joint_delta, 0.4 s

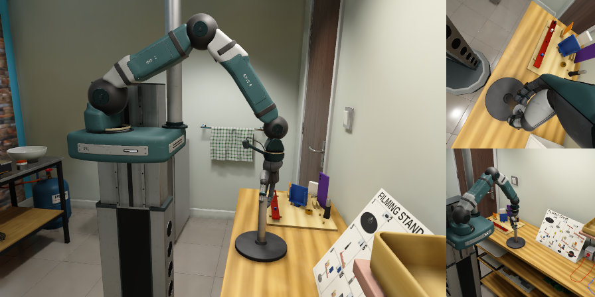R joints -94 50 96 35 -67, 48 487 161, 57 -20 -80, -76 25 -60, 32, tips 16 22 124, 24 66 125, 7 71 125. Torso joints 836. Base. Camera 881 432 511, -97 -9 -21, -10 99 2

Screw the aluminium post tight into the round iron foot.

R537514469516971485t500513497i498494498m500492497 B500500500
